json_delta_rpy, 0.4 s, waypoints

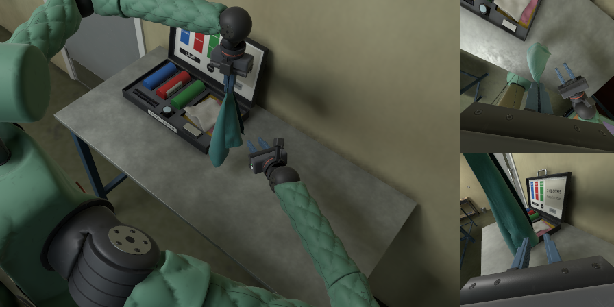R 710 -99 244, 46 84 -28, 88 -48 0, 28. L 690 0 437, -8 -2 -100, 26 -97 0, 2. Base. Camera -34 -569 1317, 49 37 -79, 64 -77 3

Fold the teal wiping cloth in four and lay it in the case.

{"right": {"position": {"x": 6.7, "y": 22.9, "z": -2.7}, "rotation": {"roll": 0.1, "pitch": -0.4, "yaw": -5.8}}, "left": {"position": {"x": -0.3, "y": -0.2, "z": 0.3}, "grip": 0.04}}
